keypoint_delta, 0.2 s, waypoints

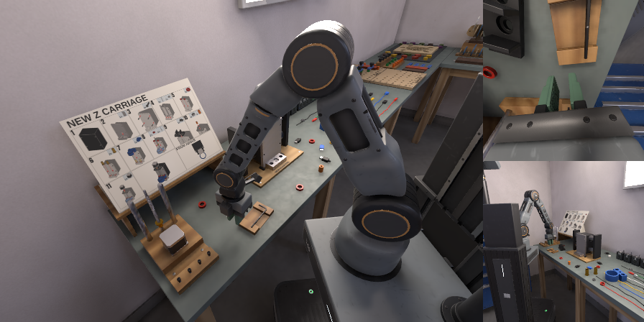R -64 570 465, -2 100 3, 82 3 -57, 20. Base. Camera 637, -5 61 79, 100 8 0

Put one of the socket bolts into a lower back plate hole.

R466501460502500495503498497 B500500500
